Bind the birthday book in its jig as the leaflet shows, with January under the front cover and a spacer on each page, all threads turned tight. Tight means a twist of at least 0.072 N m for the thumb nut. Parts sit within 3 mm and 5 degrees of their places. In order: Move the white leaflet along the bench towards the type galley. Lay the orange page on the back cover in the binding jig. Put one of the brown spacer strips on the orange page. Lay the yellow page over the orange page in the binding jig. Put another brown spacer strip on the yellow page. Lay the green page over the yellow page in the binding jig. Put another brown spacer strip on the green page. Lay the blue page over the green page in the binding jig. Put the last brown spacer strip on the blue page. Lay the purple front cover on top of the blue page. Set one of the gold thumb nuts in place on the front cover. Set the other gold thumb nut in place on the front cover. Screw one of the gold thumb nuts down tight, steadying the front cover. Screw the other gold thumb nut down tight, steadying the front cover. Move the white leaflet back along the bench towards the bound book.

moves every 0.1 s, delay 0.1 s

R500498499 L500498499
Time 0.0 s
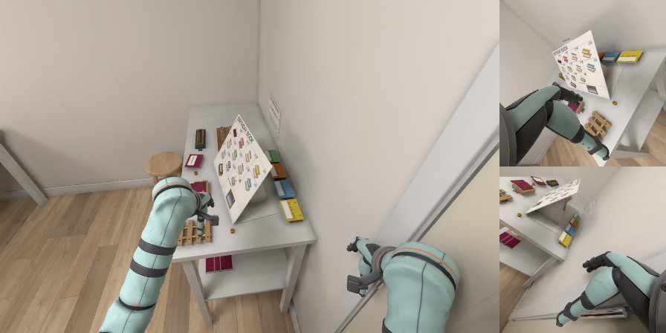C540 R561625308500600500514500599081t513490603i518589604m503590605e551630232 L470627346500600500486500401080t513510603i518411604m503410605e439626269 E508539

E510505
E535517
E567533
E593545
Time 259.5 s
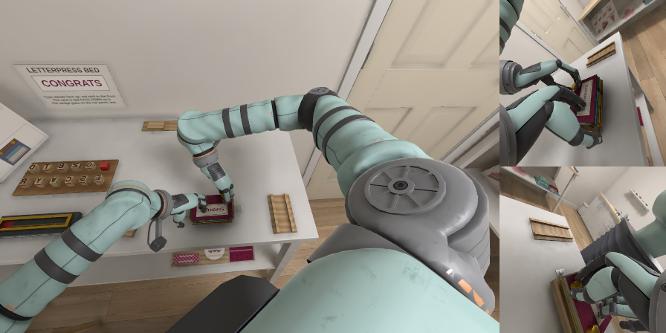C553 R490637328500600500542500409011t513528604i518552605m503552604e547573341 L470638312501600502427502431053t513493604i518428605m503428605e410596236 E460549

R502499499500555501500t502515495i500489497m500496499
R502499499500554500500t503523490i499484493m500494497
R502498499499555500500t505526488i499482492m501493497e544493490
R501498499500555501500m501492497
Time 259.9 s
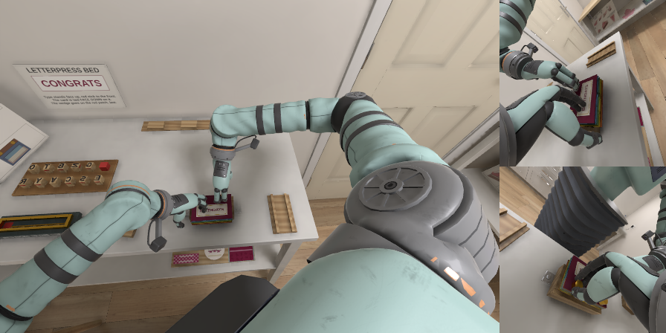C553 R490638328501600500461501408009t512529603i517551605m503551604e566572337 L470638312501600502427502431053t513493604i518428605m503428605e410596236 E460549

R500499499501555501500t505523490i500483493
R501499499501555501500t503522491i501483493
R501499499500551501500t502520492i501484494
R501499497499547501500t501517493i500485495m500493497e520512485
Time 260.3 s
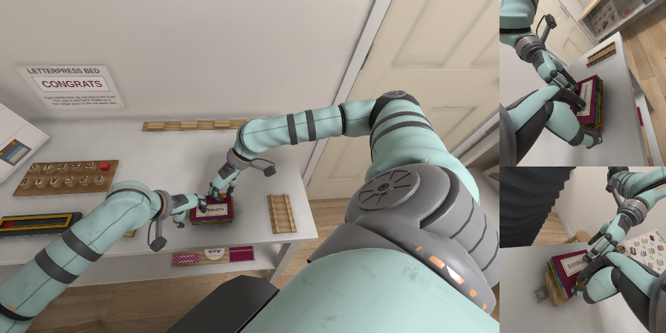C553 R490638328501600501405501467008t514531603i518552605m504552605e579567334 L469638312501600502427502431053t513493604i518428605m503427605e410596237 E460549

R500499497500549501500t501515494i499488495m500493497
R500499498501553500500t501512496i499491497m500494498
R500499500501541501500t501506499i500495499m500497499
R501498501t501500500i500499500m500499500
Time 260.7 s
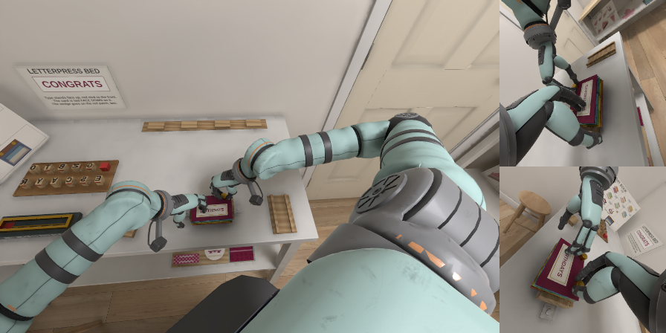C553 R490638327501600499408501539009t513530604i518551605m503553605e583582325 L470638312501600502427502431053t513493604i518428605m503428605e410596237 E460549

R501499500501489500500t500499500i500501500m501500500
R502500500500463499500t500498499m501501499
R502500500500450499500i500501499m500502499 Lm500495503
R501499502500450500500t500496500i500502499m500502499
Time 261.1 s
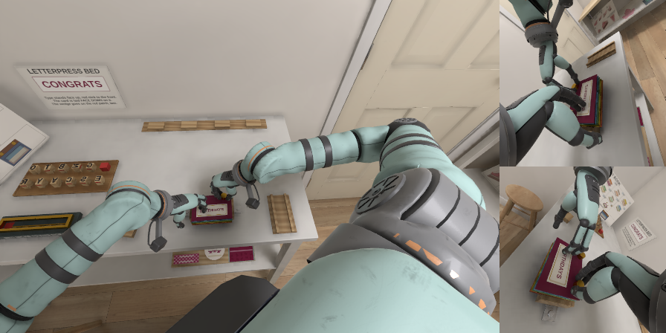C553 R490638327501600500401501512013t514529604i518553606m504555606e582571331 L469638312501600502427502431053t513493604i518428605m503428605e410596237 E460549

R500498503500451500500i500503499m500502499
R500497502500448500500m500502500
R499497501499445501500i500502500m500501500
R498498500499444501500m500499500 Lm501493502
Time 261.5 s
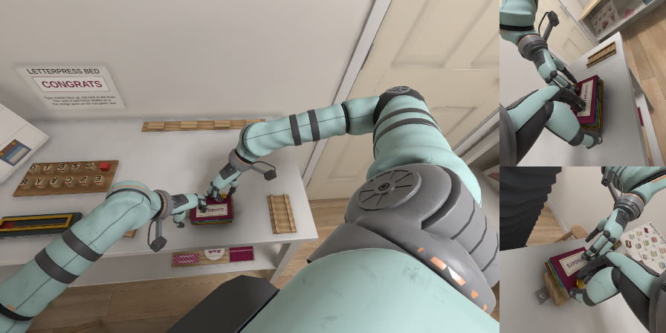C553 R490638328501600501420501440019t513526604i518556605m504557605e572568336 L469638312501600502427502431052t513493604i518428605m503428606e410596237 E460549

R498498499499444500500t500499500i500499500m500499500
R499498499500444500500t500498500 Lm501493501
R499498500500452500500t499502501i500498501m500497501 Lm500493501
R499499500500474499500i500497501m500496501
